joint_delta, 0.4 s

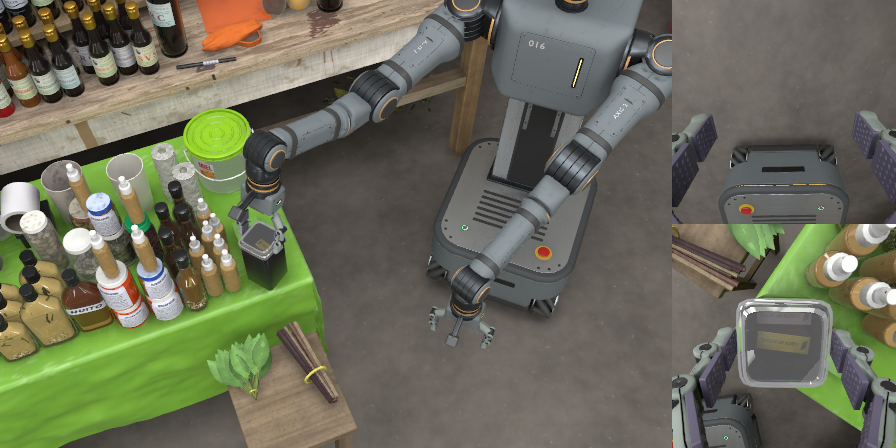R joints 73 23 37 9 -97 -9, 691 -448 751, 23 -4 -97, -17 -99 0, 77. L joints 60 -21 11 -11 -73 22, 604 -11 474, 0 0 -100, 0 -100 0, 106. Torso joints 414. Camera 1440 84 2056, -52 -25 -81, -40 92 -3

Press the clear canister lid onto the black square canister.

R500500500499500500510 L502500496501501500500
